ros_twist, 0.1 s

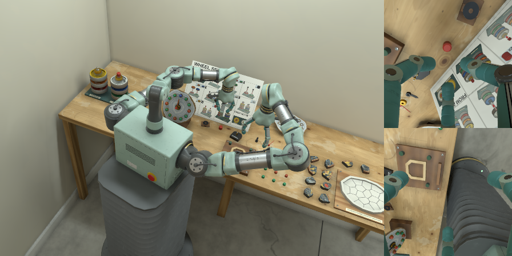R 353 -334 311, 0 1 -100, -99 17 0, 110, tips 0 -63 147, 54 31 147, -54 31 147. L 581 -59 135, -1 0 -100, 22 98 0, 37, tips 0 27 147, 23 -13 146, -23 -13 147. Base. Camera -794 -585 1409, 64 32 -70, 53 -84 10

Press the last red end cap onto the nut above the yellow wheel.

right_twist: {linear: {x: 0.000, y: 0.000, z: 0.000}, angular: {x: 0.00, y: 0.00, z: 0.00}}
right_gripper: {position: 0.110}
right_thumb: {thumb_x: 0.000, thumb_y: 0.000, thumb_z: 0.000}
right_index: {index_x: 0.000, index_y: 0.000, index_z: 0.000}
right_middle: {middle_x: 0.000, middle_y: 0.000, middle_z: 0.000}
left_twist: {linear: {x: 0.011, y: -0.024, z: -0.169}, angular: {x: 0.02, y: 0.00, z: -0.18}}
left_gripper: {position: 0.037}
left_thumb: {thumb_x: 0.000, thumb_y: 0.000, thumb_z: 0.000}
left_index: {index_x: 0.000, index_y: 0.000, index_z: 0.000}
left_middle: {middle_x: 0.000, middle_y: 0.000, middle_z: 0.000}
cmd_vel: {linear: {x: 0.000, y: 0.000}, angular: {z: 0.00}}
